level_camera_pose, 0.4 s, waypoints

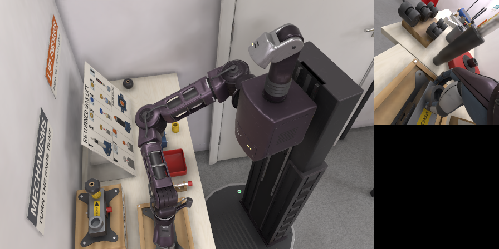R -72 1113 399, -11 97 21, 5 22 -97, 40, tips 14 16 104, 21 68 105, 6 69 105, -8 36 47, -18 35 43. Base. Camera 1190, 0 78 62, 100 1 0
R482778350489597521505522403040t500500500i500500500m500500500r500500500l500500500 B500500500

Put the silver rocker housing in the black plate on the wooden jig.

R482781350489597522505523403025t504543479i498476495m499476492
